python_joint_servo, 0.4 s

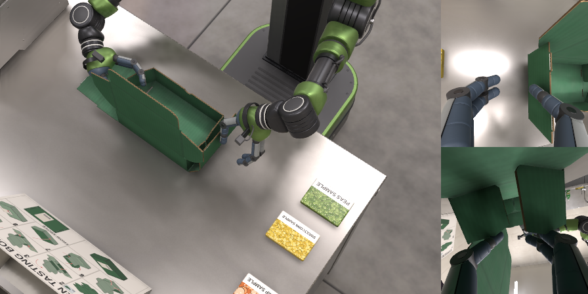R joints 18 17 51 90 -64 162, 586 -140 80, 3 99 -11, -99 5 13, 35, tips 0 -27 146, 12 25 146, -12 25 147. L joints 11 10 95 56 -94 76, 594 185 129, 39 -22 -89, -11 -98 19, 48, tips 0 33 145, 12 -32 147, -12 -32 147. Torso joints 780. Base. Camera 1179 577 1752, -32 -24 -92, -58 81 -1
right.servo_j([0.311, 0.305, 0.882, 1.569, -1.116, 2.825])
right.gripper.move(0.035)
right.move_thumb(0.000, -0.027, 0.146)
right.move_index(0.012, 0.025, 0.146)
right.move_middle(-0.012, 0.025, 0.147)
left.servo_j([0.184, 0.177, 1.663, 0.971, -1.644, 1.331])
left.gripper.move(0.048)
left.move_thumb(0.000, 0.033, 0.145)
left.move_index(0.012, -0.032, 0.147)
left.move_middle(-0.012, -0.032, 0.147)
torso.move(0.780)
base.move(0.000, 0.000, 0.000)

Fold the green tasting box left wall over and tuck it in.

right.servo_j([0.309, 0.320, 0.826, 1.581, -1.115, 2.796])
right.gripper.move(0.041)
right.move_thumb(0.000, -0.034, 0.147)
right.move_index(0.012, 0.024, 0.146)
right.move_middle(-0.012, 0.025, 0.146)
left.servo_j([-0.050, 0.079, 1.775, 0.830, -1.382, 1.393])
left.move_thumb(0.000, 0.034, 0.146)
torso.move(0.779)
